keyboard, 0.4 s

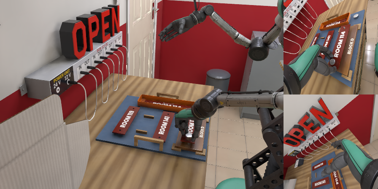R 143 316 1267, -51 39 -77, -72 31 63, 96, tips 15 -12 123, 21 106 124, 4 106 125, -13 107 122, -28 104 102. L 185 570 808, -1 100 0, 47 0 -88, 34, tips 15 -22 125, 24 -71 125, 7 -71 125, -10 -40 65, -21 -40 58. Base. Camera 633, 1 45 89, 100 -2 0

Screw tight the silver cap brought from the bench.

L> d1 f1 w1 q34 little -1 0 1
